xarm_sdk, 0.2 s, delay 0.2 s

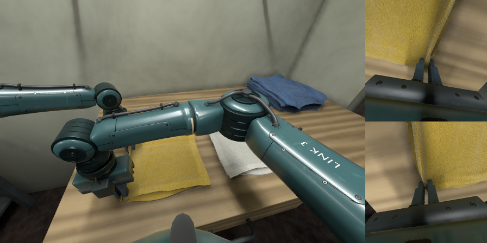R 291 167 798, 3 -7 -100, 24 -97 8, 9. L 455 194 797, 1 -6 -100, -23 97 -6, 11. Base. Head 0 38. Camera 115 0 1181, 79 0 -61, 0 -100 0
right.set_servo_cartesian([291.0, 166.6, 798.5, 175.6, -0.5, 13.7])
right.set_gripper_position(68)
left.set_servo_cartesian([455.1, 194.0, 797.5, -176.7, -0.2, -166.7])
left.set_gripper_position(85)
base.move(0.0, 0.0, 0.0)
head.move(0.1, 38.0)

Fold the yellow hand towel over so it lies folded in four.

right.set_servo_cartesian([295.2, 146.7, 821.2, 178.7, 0.1, 13.7])
right.set_gripper_position(25)
left.set_servo_cartesian([460.1, 176.0, 821.2, -179.0, -0.4, -166.6])
left.set_gripper_position(40)
base.move(-0.1, -0.1, 0.0)
